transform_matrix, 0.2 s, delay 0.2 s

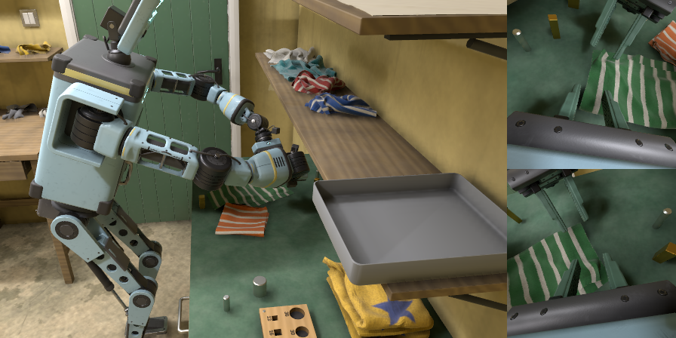R 628 -1 847, -2 72 -69, 100 4 1, 39. L 603 95 843, 27 -66 -70, -93 -37 0, 36. Base. Camera 373 -1305 1600, 9 88 -47, 99 -10 0
right matrix: -0.032 0.999 -0.020 0.628 0.694 0.037 0.719 -0.001 0.719 0.010 -0.695 0.847; gripper: 0.039
left matrix: 0.264 -0.927 0.266 0.603 -0.647 -0.375 -0.664 0.095 0.716 0.003 -0.698 0.843; gripper: 0.036
base: 0.000 0.000 0.000

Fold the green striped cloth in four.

right matrix: -0.023 0.999 -0.028 0.629 0.695 0.036 0.718 -0.001 0.719 -0.003 -0.695 0.841
left matrix: 0.273 -0.927 0.257 0.602 -0.644 -0.375 -0.667 0.095 0.715 0.017 -0.699 0.837
